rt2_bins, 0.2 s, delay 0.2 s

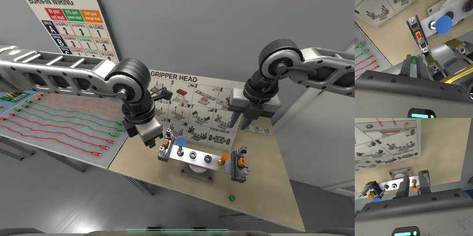R 360 -200 1051, 0 0 -100, -26 -96 0, 24. L 307 85 1036, 0 1 -100, -82 -57 0, 16. Base. Head 0 49. Camera 118 0 1360, 66 0 -75, 0 -100 0

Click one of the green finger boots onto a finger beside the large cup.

0 128 128 128 128 128 128 199 126 118 128 127 128 117 255 128 128 128 128 128
